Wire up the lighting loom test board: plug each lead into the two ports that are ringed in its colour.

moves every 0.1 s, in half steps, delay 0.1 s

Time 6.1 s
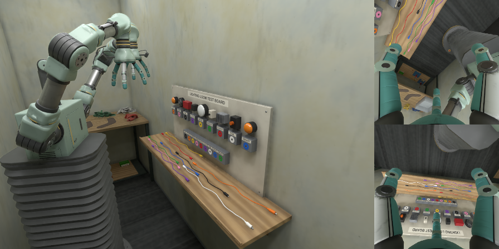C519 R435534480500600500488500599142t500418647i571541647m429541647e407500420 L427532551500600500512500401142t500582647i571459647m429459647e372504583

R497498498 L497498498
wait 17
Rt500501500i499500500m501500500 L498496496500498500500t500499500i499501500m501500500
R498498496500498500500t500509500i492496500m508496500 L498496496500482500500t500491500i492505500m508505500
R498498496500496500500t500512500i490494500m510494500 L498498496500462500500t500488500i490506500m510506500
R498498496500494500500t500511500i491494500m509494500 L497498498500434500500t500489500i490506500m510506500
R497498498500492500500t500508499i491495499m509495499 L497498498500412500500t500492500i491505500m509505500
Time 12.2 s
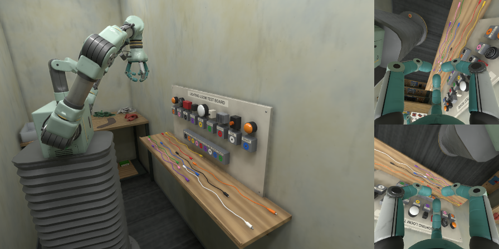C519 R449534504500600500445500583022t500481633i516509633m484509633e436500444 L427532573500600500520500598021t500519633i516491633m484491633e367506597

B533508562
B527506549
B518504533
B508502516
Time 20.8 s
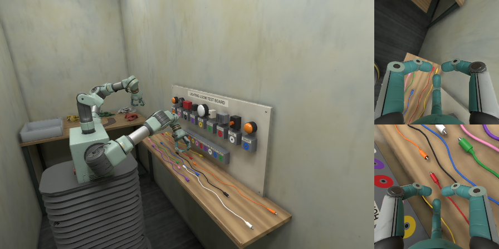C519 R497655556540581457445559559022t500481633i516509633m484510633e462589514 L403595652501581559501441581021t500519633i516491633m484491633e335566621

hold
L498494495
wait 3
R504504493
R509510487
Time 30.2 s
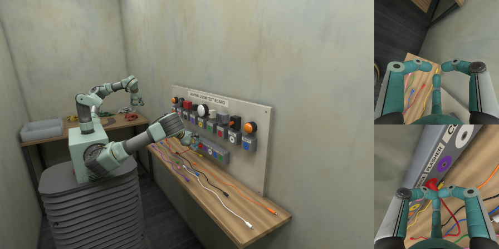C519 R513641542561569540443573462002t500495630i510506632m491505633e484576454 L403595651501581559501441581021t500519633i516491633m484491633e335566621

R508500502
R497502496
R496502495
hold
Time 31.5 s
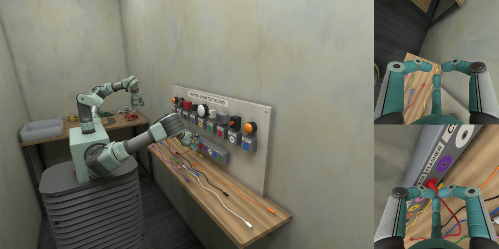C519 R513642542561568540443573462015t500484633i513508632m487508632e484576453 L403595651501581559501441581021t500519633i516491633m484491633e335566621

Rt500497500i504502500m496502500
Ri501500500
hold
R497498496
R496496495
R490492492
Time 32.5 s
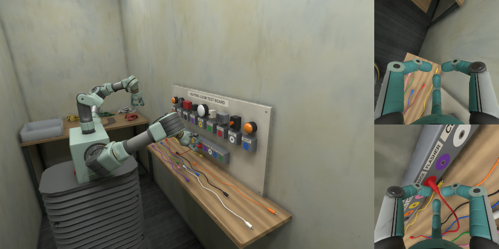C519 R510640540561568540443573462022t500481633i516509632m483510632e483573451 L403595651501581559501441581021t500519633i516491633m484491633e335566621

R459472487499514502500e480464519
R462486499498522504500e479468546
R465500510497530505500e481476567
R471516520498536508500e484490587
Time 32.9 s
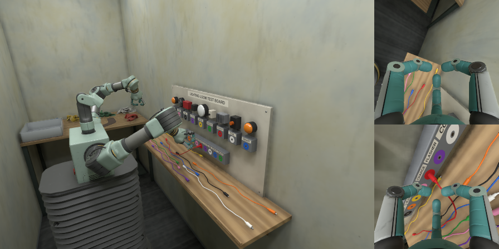C519 R503636539564569534439572467022t500481633i516509632m483510632e479568457 L403595651501581559501441581021t500519633i516491633m484491633e335566621

R475522525498540508500
R478528527498542508500
R479528530498544508500
R481528531499544506500
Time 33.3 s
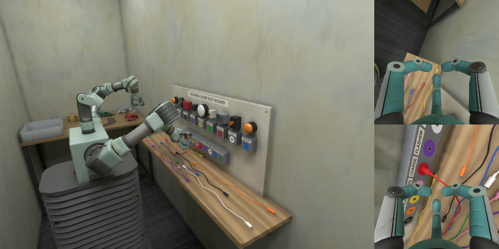C519 R499640543567573516429569483022t500481633i516509632m483510632e476568474 L403595652501581559501441581021t500519633i516491633m484491633e335566621

R481528531501544507500
R483528532501544507500
R484528532501544507500
R489526533501544507500
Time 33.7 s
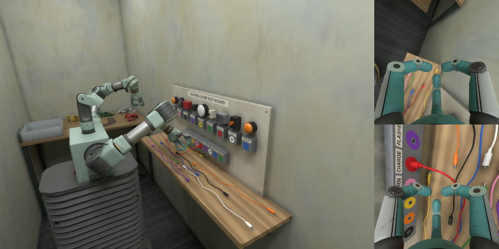C519 R496646549565576498424565503022t500481633i516509632m483510632e472572489 L403595651501581559501441581021t500519633i516491633m484491633e335566621

R496524532502544508500
R507522533502542508500
R513522535502538508500
R516518534502532505500
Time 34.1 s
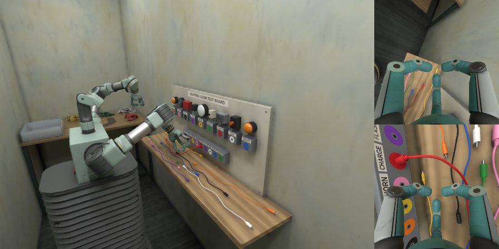C519 R495651555558579481425561524022t500481633i516509632m483510632e468579501 L403595651501581559501441581021t500519633i516491633m484491633e335566621

R516514529503526504500
R511510522502518501500
R507504513502512501500
R504502505
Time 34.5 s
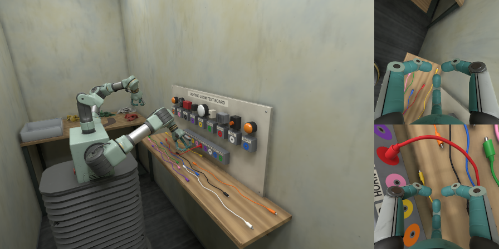C519 R498654560553581473428559536022t500481633i516509632m483510632e465584508 L403595652501581559501441581021t500519633i516491633m484491633e335566621

hold
R501498498
hold
hold
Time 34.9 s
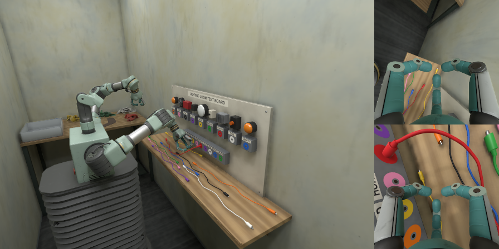C519 R498654561552581473428559537022t500481633i516509632m483510632e465585509 L403595651501581559501441581021t500519633i516491633m484491633e335566621

hold
R499498497
hold
R501498498
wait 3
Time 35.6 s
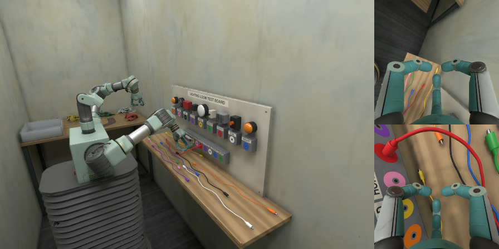C519 R499654561552581473428559537022t500481633i516509632m483510632e465585509 L403595651501581559501441581021t500519633i516491633m484491633e335566621

Rm508495503
Rm489507508
Rm477513508
Rm476514508
Rm480511505
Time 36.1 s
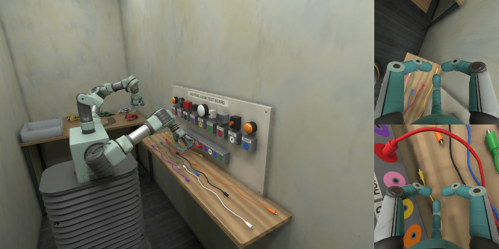C519 R499654561552581473428559537034t500481633i516509632m468519641e465585509 L403595651501581559501441581021t500519633i516491633m484491633e335566621

Rm488507504
Rm490506503
Rm491505503
Rm491505502
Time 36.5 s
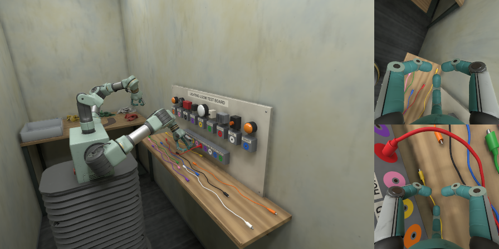C519 R499654561552581473428559537045t500481633i516509632m453527646e465585509 L403595651501581559501441581021t500519633i516491633m484491633e335566621

Rm491505502
Rm491505501
Rm492505501
Rm492505500
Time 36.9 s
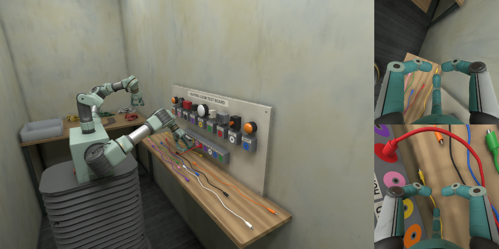C519 R499654561552581473428559537053t500481633i516509632m443533648e465585509 L403595651501581559501441581021t500519633i516491633m484491633e335566621

R497498496500502500500m492505500
R494496494501508494500m492505499
R489496491500516488500m492505499
R483494489499524481500m494504499
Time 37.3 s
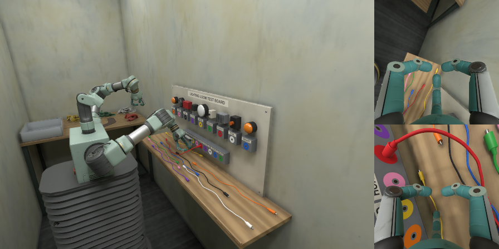C519 R498654560554579471432561540061t500481633i516509632m433539647e464585510 L403595651501581559501441581021t500519633i516491633m484491633e335566621

R477494487497530476500
R476494485497534473500e469522540
R476494485497534473500e472530539
R477496483494534474500e472536539
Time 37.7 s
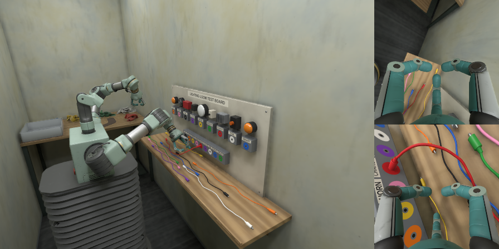C519 R494653558558570459451571550064t500481633i516509632m429541647e459587516 L403595652501581558501441581021t500519633i516491633m484491633e335566621

R476496485494532474500
R483498489492530477500
R496502495495524481500e470542538
R515508506497514489500
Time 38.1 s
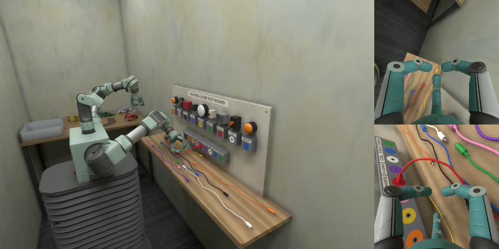C519 R492653556559559445471579554064t500481633i516509632m429541647e453592523 L403595651501581559501441581021t500519633i516491633m484491633e335566621

R529516514
R532520516e493560521
R524522511500500500500e497558514
R514520503e500546509
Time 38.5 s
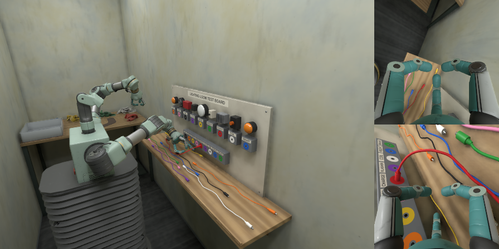C519 R497656559558558443474579555064t500481633i516509632m429541647e452601526 L403595651501581559501441581021t500519633i516491633m484491633e335566621

R507516499e499534506
Re500524504
R497502496
R491500491
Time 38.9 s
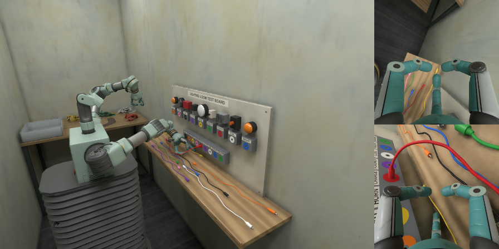C519 R497659560558558443475579555064t500481633i516509632m429540647e453604526 L403595651501581559501441581021t500519633i516491633m484491633e335566621

R483500486m500502499
R472498480m501504499
R467498477m503505499
R465498476m505505500
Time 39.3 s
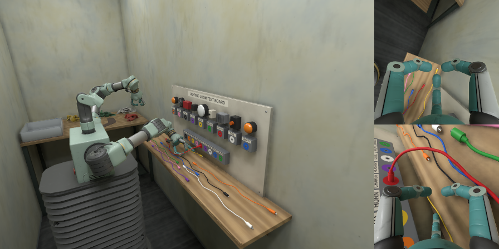C519 R494659557559558443475579555065t500481633i516509632m427541646e455601524 L403595651501581559501441581021t500519633i516491633m484491633e335566621

R466498479m506504501
R466498479m508503502
R466500479m508502503
R467500477m508500504
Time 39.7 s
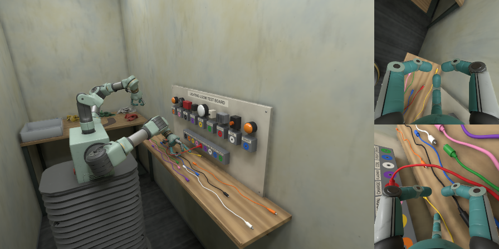C519 R488658554559558444475579556064t500481633i516509632m429542646e456598522 L403595651501581559501441581021t500519633i516491633m484491633e335566621

R469500478m507499504
R476500482m507498504
R485500490m505498502
R494494494m503500500
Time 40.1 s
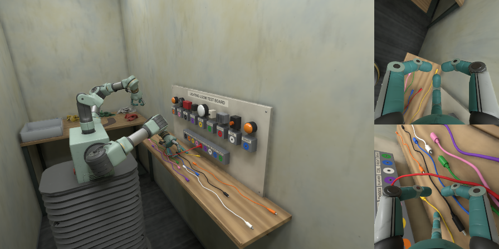C519 R484658552559558444475579556062t500481632i516509632m431539649e457596520 L403595651501581559501441581021t500519633i516491633m484491633e335566621

R499488497m499503497
R501478498m493506494
R503470499m495503496
R501474498m497500499
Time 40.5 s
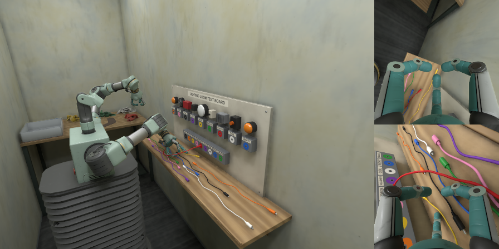C519 R484656552558558443474579555065t500481632i516509632m429543645e456594520 L403595651501581559501441581021t500519633i516491633m484491633e335566621

hold
Rm501498502
hold
hold
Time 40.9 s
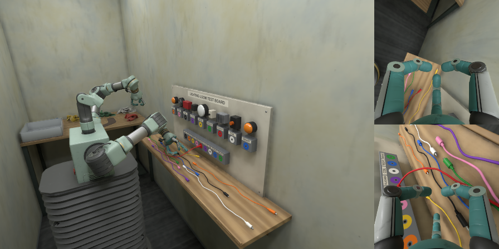C519 R484654552558558443474580555064t500481633i516509632m429541646e456593520 L403595651501581559501441581021t500519633i516491633m484491633e335566621

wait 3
Rt500498501
R504498497501498503500t500491500m508495500
R507498499502496505500t500494500m510494500
R516496500504492509500m509495499
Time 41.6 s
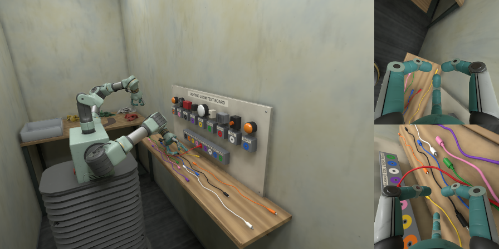C519 R484654552558559443473579555063t500476633i516509632m434538647e457593520 L403595651501581559501441581021t500519633i516491633m484491633e335566621

R524496502506488515500m509495499
R533494502509484521500m509495500
R538496505509480525500t500496503m510494500
R543496505510478528500t500489506m511494500
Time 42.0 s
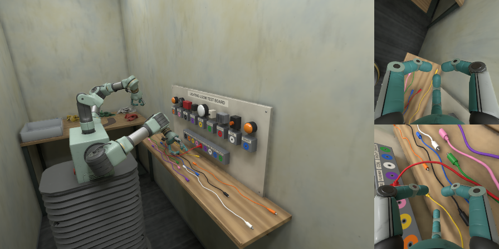C519 R489654553556566450462574555056t500474633i516509632m445532647e462592515 L403595651501581559501441581021t500519633i516491633m484491633e335566621

R544496506507480529500m510494500
R540494506506482526500m510494500
R536494506506484522500m510494498
R523496504506488515500t500499500m510494495
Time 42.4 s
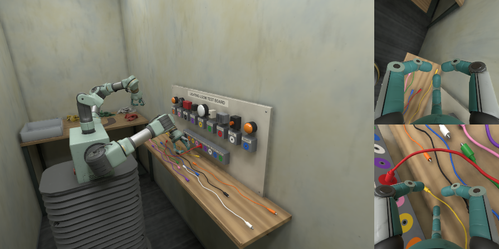C519 R496654555549577459443564552054t500464639i516509632m457525647e468593509 L403595651501581559501441581021t500519633i516491633m484491633e335566621

R515496502504492509500m510494491
R507498499m512493488
R504498497501498503500m510494490
Rm510495494
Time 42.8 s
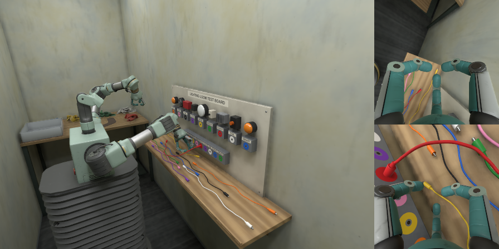C519 R499654556546581463437559551043t500463638i516509632m471517636e469593508 L403595651501581559501441581021t500519633i516491633m484491633e335566621

Rm509495498
Rt500502499i499500500m502499500
Rt500512492i491495494m508495495
Rt500507494i501500500m503498500
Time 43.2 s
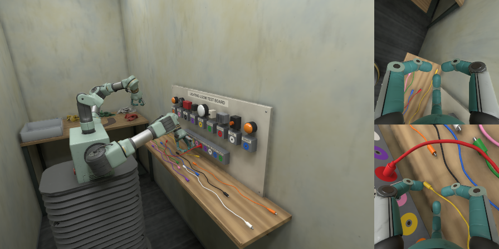C519 R499654556546581463437559551036t500464638i516509632m479512633e469593508 L403595651501581559501441581021t500519633i516491633m484491633e335566621

Rt500512496i502501501m504498501
Rt500506500m501499502
Rt500506500
Rt500505500
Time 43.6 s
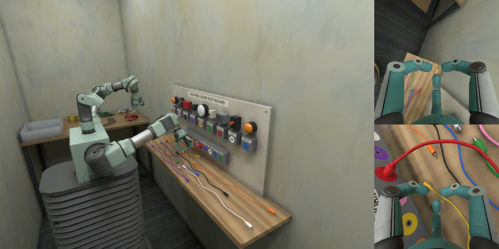C519 R499654556546581463437559551025t500476633i516509632m483510632e469593508 L403595651501581559501441581021t500519633i516491633m484491633e335566621

R499494497t500506497i492495495m509495495
R498484495t500503500i500501500m501500500
R497468494t500506497i492496495m508496495
R493444487501502498500t500499501i504503502m496502502
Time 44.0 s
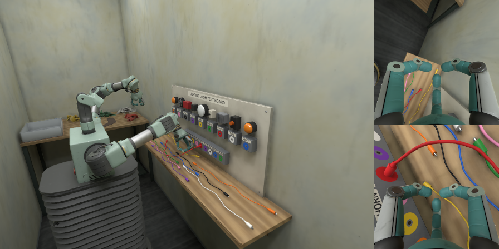C519 R499654556546581463437559551015t500482631i512507630m487507630e469593508 L403595651501581559501441581021t500519633i516491633m484491633e335566621

R493424480503504499500t500499501
R497410464504504497500
R503414449503504499500i503501502
R509438430502504496500m499501501
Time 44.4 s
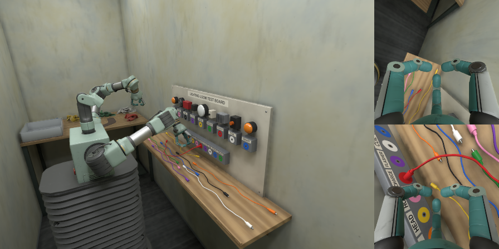C519 R498640552546581464438559553021t500481632i516509632m484509632e469581502 L403595652501581559501441581021t500519633i516491633m484491633e335566621

R515470419501506498500
R518514418504506497500
R516548429503506499500
R512572449503504499500
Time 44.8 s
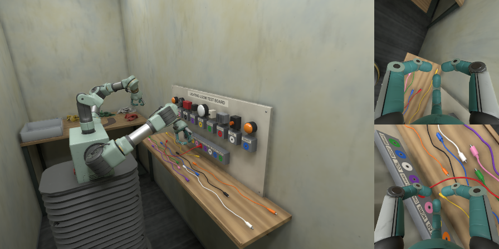C519 R501637539546581464441559555022t500481633i517509633m484510632e476579489 L403595651501581559501441581021t500519633i516491633m484491633e335566621

R506576469501504498500
R502560485
R499542490
hold
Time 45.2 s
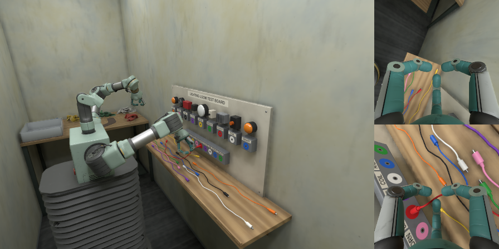C519 R503649534546581463443559557022t500481633i517509633m483510633e480586486 L403595652501581558501442581021t500519633i516491633m484491633e335566621

R498506495
hold
hold
Rm502499501
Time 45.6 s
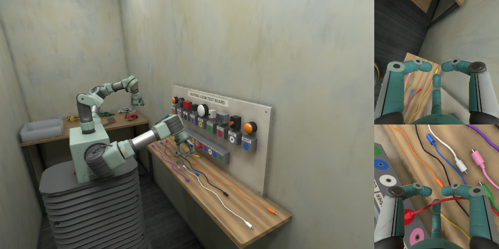C519 R502651533546581463443559557022t500481633i517509633m484510633e481587486 L403595651501581559501441581021t500519633i516491633m484491633e335566621

Rm495503507
Rm480512508
Rm477513507
Rm479512506
Rm486508504
